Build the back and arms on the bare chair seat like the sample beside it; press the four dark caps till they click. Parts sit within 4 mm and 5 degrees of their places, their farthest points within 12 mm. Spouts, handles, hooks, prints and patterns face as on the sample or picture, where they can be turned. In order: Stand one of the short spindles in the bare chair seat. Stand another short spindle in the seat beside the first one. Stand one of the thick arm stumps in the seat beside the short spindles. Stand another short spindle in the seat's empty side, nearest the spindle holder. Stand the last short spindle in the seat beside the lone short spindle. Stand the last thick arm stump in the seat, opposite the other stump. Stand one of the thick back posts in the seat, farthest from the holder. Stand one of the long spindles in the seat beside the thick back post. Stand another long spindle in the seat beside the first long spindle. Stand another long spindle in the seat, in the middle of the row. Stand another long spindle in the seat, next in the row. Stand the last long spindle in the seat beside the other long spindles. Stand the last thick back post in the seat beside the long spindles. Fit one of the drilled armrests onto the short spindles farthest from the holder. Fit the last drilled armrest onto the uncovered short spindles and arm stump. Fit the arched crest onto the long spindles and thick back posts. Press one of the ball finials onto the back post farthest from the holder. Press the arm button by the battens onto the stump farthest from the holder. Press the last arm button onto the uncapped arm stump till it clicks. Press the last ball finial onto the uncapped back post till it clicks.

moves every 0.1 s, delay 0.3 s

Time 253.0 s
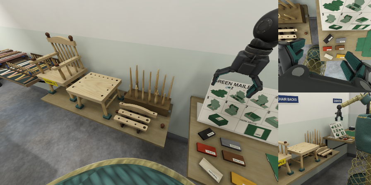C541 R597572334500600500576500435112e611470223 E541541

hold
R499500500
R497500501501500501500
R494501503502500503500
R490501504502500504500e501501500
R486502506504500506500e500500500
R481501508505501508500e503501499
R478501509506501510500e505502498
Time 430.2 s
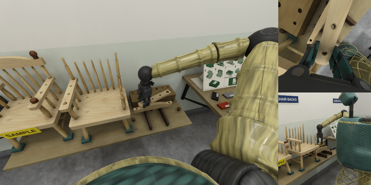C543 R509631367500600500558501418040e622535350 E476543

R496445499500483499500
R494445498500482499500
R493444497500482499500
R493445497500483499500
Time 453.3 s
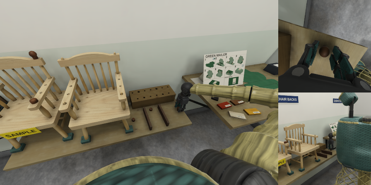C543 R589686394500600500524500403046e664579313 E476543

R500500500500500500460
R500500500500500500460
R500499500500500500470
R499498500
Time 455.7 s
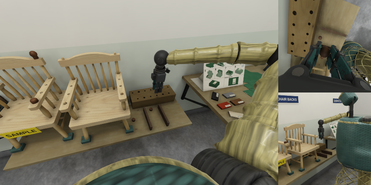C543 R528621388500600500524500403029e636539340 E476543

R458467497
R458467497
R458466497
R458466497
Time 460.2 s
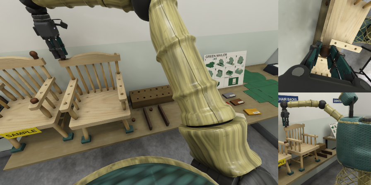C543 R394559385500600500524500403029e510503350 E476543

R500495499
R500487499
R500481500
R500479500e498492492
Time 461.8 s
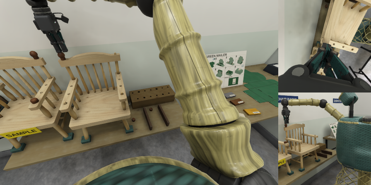C543 R397553386499600501524501403000e513500350 E476543

hold
hold
R498519502
R498507501
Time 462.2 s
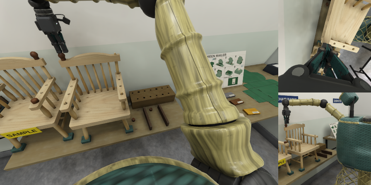C543 R397554387496600501524501403000e514501351 E476543

R500489500500501496500
R506472498500504498500
R522463495500507500500
R537470494500510500540e535476492
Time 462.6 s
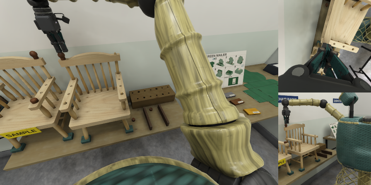C543 R398553386499600500523500403000e513500349 E476543

R547486495500511500540
R551499494500512500540
R552508493500512500532
R552515494499511500500
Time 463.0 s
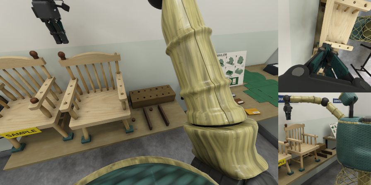C543 R409540384500600500512500401003e526491346 E476543

R550521495499511499500
R548525496499512499500
R545528496500512500500
R544531497500511500500
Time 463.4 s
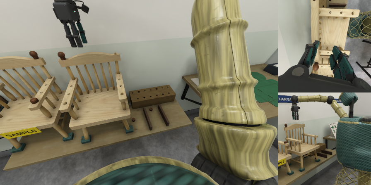C543 R432545382500600501494501400044e550488346 E476543

R543533498499511499500
R542534499499512499500e536505496
R540536500500512500500
R539536500500512500500
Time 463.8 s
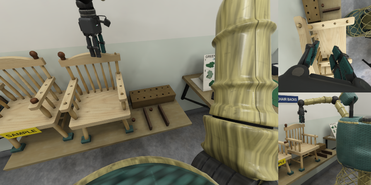C543 R453558380500600501476501403044e570490345 E476543

R538537502500511500500
R537539503500511500500
R536539503500512499500
R536540503500512499500
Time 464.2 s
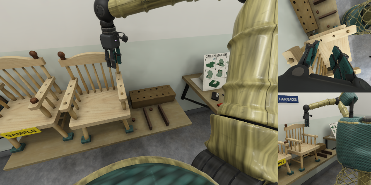C543 R470574381500600500459500409044e585493344 E476543

R534541504500511500500
R533542505500511500500
R532542506500512500500
R531543506500512499500
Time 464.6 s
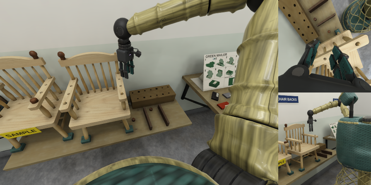C543 R487592382500600500443500418044e597500344 E476543

R530543506500511499500
R529544507500511500500
R528545508500512500500
R527546508500512500500
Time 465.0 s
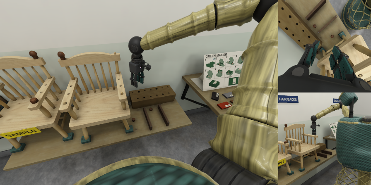C543 R501611385500600500429500429044e605507345 E476543

R525546508501511499500
R524547508501511499500
R522548508500512500500
R521548508500512500500
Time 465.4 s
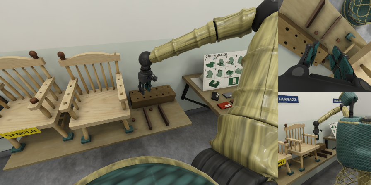C543 R513631389500600500418500443044e609515348 E476543

R518549508501511500500
R515549507501511500500
R511547505501511500500
R508544504501510500500
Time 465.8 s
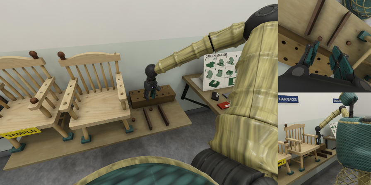C543 R523653393500600500409500459044e609524353 E476543

R504532502500507500500
R501520500500504500500
R500512500
R500507500
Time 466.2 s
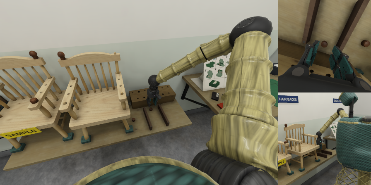C543 R528674395500600500404500474044e605532360 E476543

hold
hold
hold
hold
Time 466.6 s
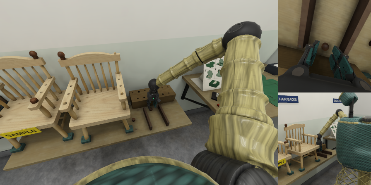C543 R528679395500600500403500476044e604534361 E476543

R498507499
R497515499
R497517500
R499515500
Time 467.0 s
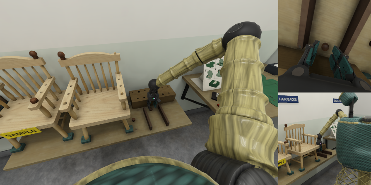C543 R528680395500600500403500476044e603535362 E476543

R500512500
R500510500
R499506500
hold
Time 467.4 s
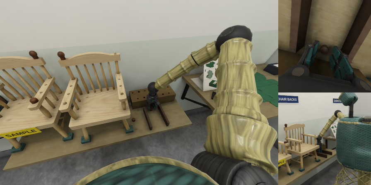C543 R527687395500600500403500476044e599538365 E476543

hold
R500499499501500500460
R500500499501500500460
R500500500500500500460
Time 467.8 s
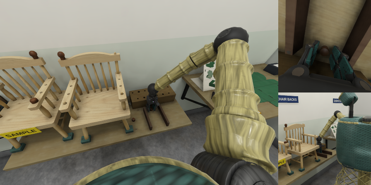C543 R527689396500600500403500476044e599539365 E476543

R500500500500500500470
R500498500
R500489499
R499477499
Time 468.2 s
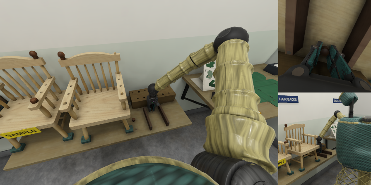C543 R527689396500600501403500476026e599539365 E476543

R497463497
R494453494
R491449490
R489450489
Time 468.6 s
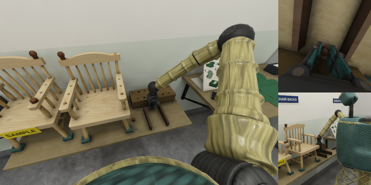C543 R527679395500600501403500476026e602534362 E476543

R487450488
R485450487
R483450486
R481451485
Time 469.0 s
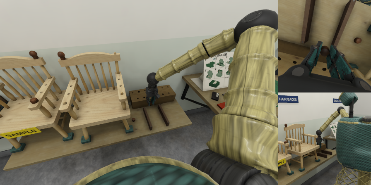C543 R522657390500600501403500476026e607522354 E476543

R479453485
R478454485499500500500
R477455484
R475455484
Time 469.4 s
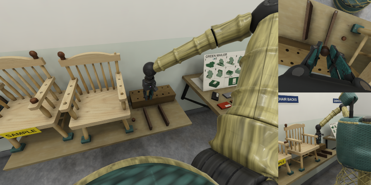C543 R515635384500600501403500476026e608511347 E476543

R473456484
R471457483
R470459483
R469461483
